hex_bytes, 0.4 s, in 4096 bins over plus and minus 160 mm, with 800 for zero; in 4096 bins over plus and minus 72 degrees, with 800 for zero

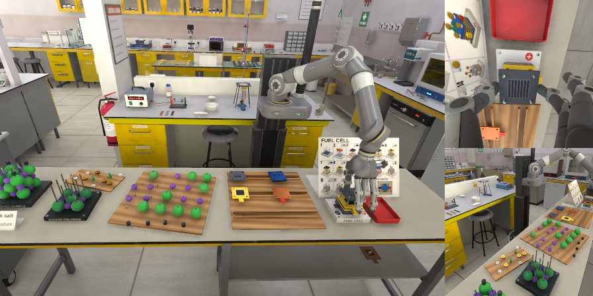R 579 661 813, 0 100 -3, 4 -3 -100, 73, tips 0 -50 176, 30 95 176, 0 46 178, -30 99 175. Base. Camera 775, 2 49 87, 100 -3 0

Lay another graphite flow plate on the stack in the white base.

7FF7F99388008008009E6800800800800800800800800800800800800800800800
